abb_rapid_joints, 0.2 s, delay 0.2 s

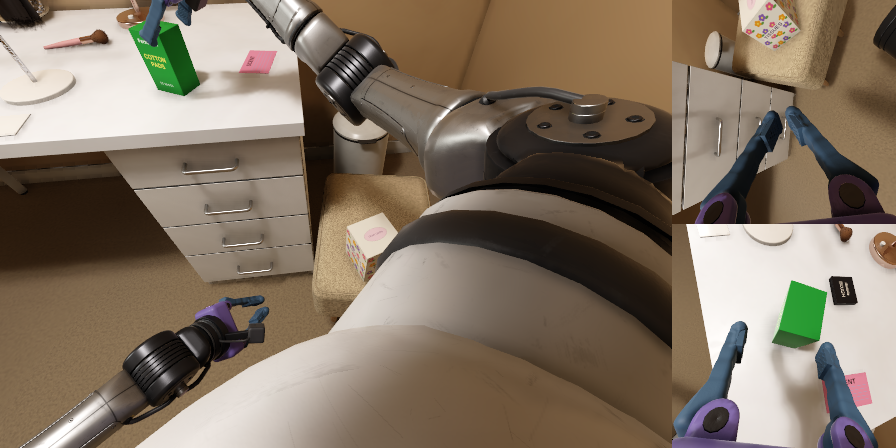R joints 70 30 -25 60 -131 82 -12, 739 -373 885, 63 19 -75, 31 -95 1, 86. L joints 54 14 -101 96 -143 29 -24, 346 -143 540, 12 -74 -67, -79 34 -51, 7. Torso joints 27. Camera 86 -59 1108, 37 -48 -79, -79 -61 0
T_ROB_R: MoveAbsJ [70.4,30.5,-24.9,59.9,-130.7,81.7,-12.0], vmax, fine, tool0;
T_ROB_R: g_MoveTo 86.0;
T_ROB_L: MoveAbsJ [53.6,13.7,-101.5,95.8,-143.1,29.1,-24.2], vmax, fine, tool0;
T_ROB_L: g_MoveTo 7.1;
Set_torso [26.5];

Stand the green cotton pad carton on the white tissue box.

T_ROB_R: MoveAbsJ [76.9,26.9,-25.9,47.5,-132.3,75.6,-14.9], vmax, fine, tool0;
T_ROB_L: MoveAbsJ [53.6,13.7,-101.5,95.8,-143.1,29.1,-24.3], vmax, fine, tool0;
T_ROB_L: g_MoveTo 8.5;
